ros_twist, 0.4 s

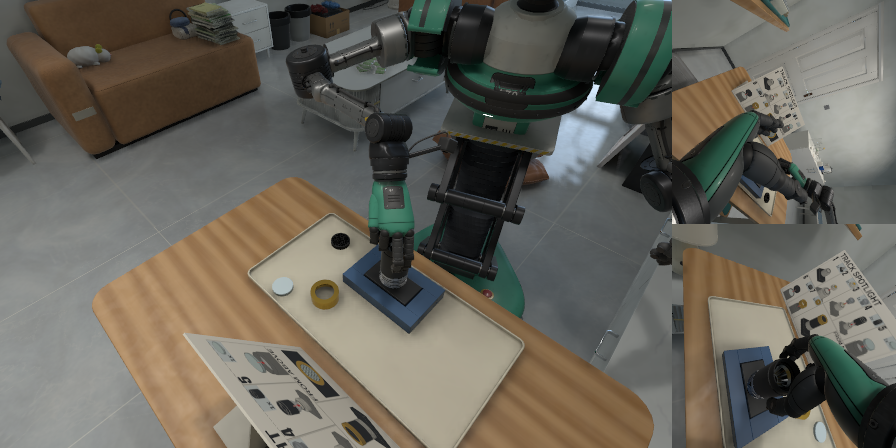R 544 -102 136, -1 -1 -100, 88 47 -2, 62, tips 15 8 124, 24 85 125, 6 85 125, -10 40 62, -21 39 56. L 495 239 334, 12 -98 17, -95 -6 32, 96, tips 15 12 123, 21 -106 124, 4 -106 125, -13 -107 122, -28 -104 102. Base. Camera 991 10 667, -62 -33 -71, -44 90 -3

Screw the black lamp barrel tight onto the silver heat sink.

right_twist: {linear: {x: 0.001, y: 0.001, z: 0.001}, angular: {x: 0.01, y: -0.01, z: 1.78}}
right_gripper: {position: 0.063}
right_thumb: {thumb_x: 0.000, thumb_y: 0.000, thumb_z: 0.000}
right_index: {index_x: -0.003, index_y: 0.002, index_z: 0.000}
right_middle: {middle_x: 0.000, middle_y: 0.000, middle_z: 0.000}
right_ring: {ring_x: 0.001, ring_y: -0.001, ring_z: 0.007}
right_little: {little_x: 0.000, little_y: 0.000, little_z: 0.002}
left_twist: {linear: {x: 0.000, y: 0.000, z: 0.000}, angular: {x: 0.00, y: 0.00, z: 0.00}}
left_gripper: {position: 0.096}
left_thumb: {thumb_x: 0.000, thumb_y: 0.000, thumb_z: 0.000}
left_index: {index_x: 0.000, index_y: 0.000, index_z: 0.000}
left_middle: {middle_x: 0.000, middle_y: 0.000, middle_z: 0.000}
left_ring: {ring_x: 0.000, ring_y: 0.000, ring_z: 0.000}
left_little: {little_x: 0.000, little_y: 0.000, little_z: 0.000}
cmd_vel: {linear: {x: 0.000, y: 0.000}, angular: {z: 0.000}}
